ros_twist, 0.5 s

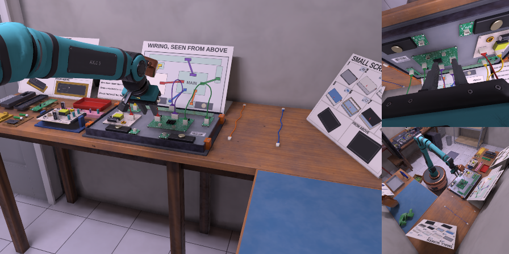R 738 64 918, 53 8 -84, -15 99 0, 28. Base. Camera -105 -508 1347, 81 40 -44, 44 -90 -1

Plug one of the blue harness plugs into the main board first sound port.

twist: {linear: {x: 0.004, y: -0.237, z: 0.056}, angular: {x: -0.01, y: 0.06, z: -0.01}}
gripper: {position: 0.028}
cmd_vel: {linear: {x: 0.000, y: 0.000}, angular: {z: 0.000}}
